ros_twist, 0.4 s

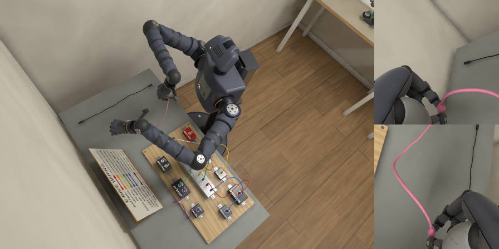R 336 -1 227, -45 -6 -89, 89 -16 -43, 0, tips 14 37 124, 17 58 125, 7 44 66, -9 40 59, -20 38 54. L 660 117 228, 24 -4 -97, -73 65 -21, 0, tips 14 -36 124, 16 -57 125, 7 -45 63, -10 -43 56, -20 -38 54. Base. Camera 643 693 1448, -26 -37 -89, -93 35 12

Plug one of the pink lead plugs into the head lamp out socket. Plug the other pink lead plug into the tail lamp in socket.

right_twist: {linear: {x: -0.046, y: 0.091, z: 0.057}, angular: {x: 0.51, y: -0.11, z: 0.46}}
right_gripper: {position: 0.000}
right_thumb: {thumb_x: 0.000, thumb_y: 0.000, thumb_z: 0.000}
right_index: {index_x: 0.000, index_y: 0.000, index_z: 0.000}
right_middle: {middle_x: 0.000, middle_y: 0.000, middle_z: 0.000}
right_ring: {ring_x: 0.000, ring_y: 0.000, ring_z: 0.000}
right_little: {little_x: 0.000, little_y: 0.000, little_z: 0.000}
left_twist: {linear: {x: -0.116, y: 0.071, z: 0.049}, angular: {x: -0.32, y: 0.34, z: 0.23}}
left_gripper: {position: 0.000}
left_thumb: {thumb_x: 0.000, thumb_y: 0.000, thumb_z: 0.000}
left_index: {index_x: 0.000, index_y: 0.000, index_z: 0.000}
left_middle: {middle_x: 0.000, middle_y: 0.000, middle_z: 0.000}
left_ring: {ring_x: 0.000, ring_y: 0.000, ring_z: 0.000}
left_little: {little_x: 0.000, little_y: 0.000, little_z: 0.000}
cmd_vel: {linear: {x: 0.000, y: 0.000}, angular: {z: 0.000}}
